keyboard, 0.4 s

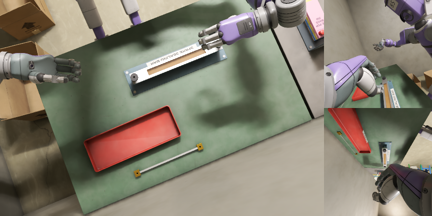R -221 608 127, 89 -37 -25, 44 84 31, 22, tips 16 31 123, 21 67 124, 4 70 125, -12 73 122. L 139 721 284, -55 83 7, 75 45 48, 24, tips 16 -30 123, 21 -68 125, 4 -70 125, -12 -74 122. Base. Camera 933, 1 100 9, 100 -1 0

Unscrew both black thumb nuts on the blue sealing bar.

R> d24 f21 w8 i29 e1 l11 z14 L> d12 f16 w5 k13 e24 l14 z12
